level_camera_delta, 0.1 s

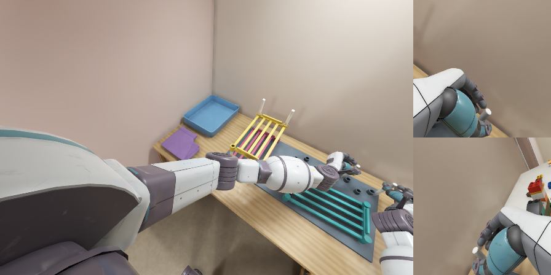R 813 649 275, 34 41 85, 93 1 -37, 29, tips 22 33 153, 30 82 154, 6 83 154. L 703 649 380, 92 38 -12, -13 0 -99, 28, tips 22 -34 154, 30 -82 155, 6 -83 154. Base. Camera 760, 0 75 66, 100 0 0

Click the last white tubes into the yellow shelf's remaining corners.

R501510505500500500492t500503500i500496500m500496500 L505510500500500500490t499494500i500505500m500504500 B500500500
